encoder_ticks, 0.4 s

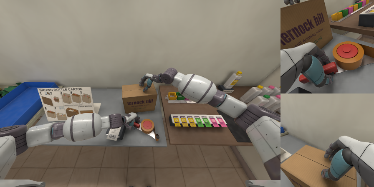R joints 65 43 -64 102 61 -45 45, 712 -24 1013, -8 49 -87, 95 29 8, 41, tips 21 27 154, 34 88 155, 9 89 155. L joints 54 49 -86 116 21 -43 67, 494 40 782, -9 -24 -97, -92 40 -1, 37, tips 21 -29 153, 33 -87 155, 9 -86 153. Torso joints 552. Base. Head 0 46. Camera 128 0 1534, 70 0 -72, 0 -100 0
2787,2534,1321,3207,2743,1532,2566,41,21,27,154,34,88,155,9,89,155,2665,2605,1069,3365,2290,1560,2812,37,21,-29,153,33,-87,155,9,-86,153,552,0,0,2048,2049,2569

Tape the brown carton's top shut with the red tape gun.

2786,2531,1318,3202,2746,1527,2567,26,20,29,154,34,88,155,8,82,154,2672,2607,1069,3369,2302,1554,2808,26,21,-35,153,33,-79,155,9,-83,154,551,0,0,2048,2050,2570
